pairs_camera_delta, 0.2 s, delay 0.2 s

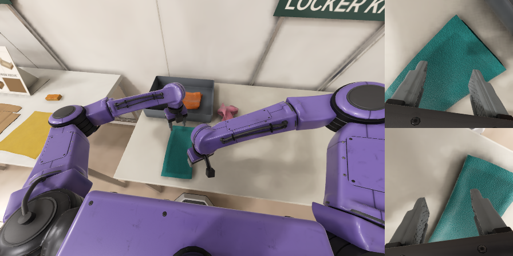R 23 143 574, -9 53 84, -89 33 -30, 60. L -79 -14 675, -4 58 82, 90 -34 29, 60. Base. Head 7 57. Camera 1484, 0 -54 -84

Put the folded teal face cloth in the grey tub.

R: position x=+1 y=-14 z=+7 rotation rx=+2.1 ry=-5.3 rz=-11.2 grip=+7 | L: position x=-42 y=+8 z=-8 rotation rx=-0.3 ry=-4.6 rz=-11.3 grip=+7 | base forward=+0 left=+0 turn_left=+0.0 | head pan=-0.1 tilt=+0.0
